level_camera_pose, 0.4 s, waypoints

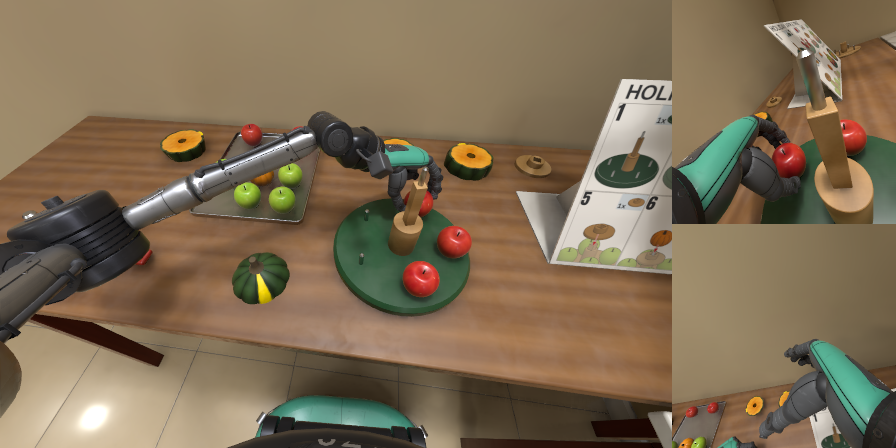R 381 -17 359, -69 62 38, 46 -2 89, 96, tips 15 -12 123, 21 106 124, 4 106 125, -13 107 122, -28 104 102. L 153 364 351, 36 92 -13, -85 27 -45, 47, tips 15 -14 124, 23 -76 126, 6 -76 125, -10 -42 56, -22 -41 51. Base. Head 4 44. Camera 433, -1 78 62, 100 1 0
R595496340431562538546498589096t500500500i500500500m500500500r500500500l500500500 L538591338536592487415527455047t500500500i500500500m500500500r500500500l500500500 B500500500 E500500

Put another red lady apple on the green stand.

R595496340432562538547497588096 L538593338536592487415527455032t501485498i499508499m500508498l501500500
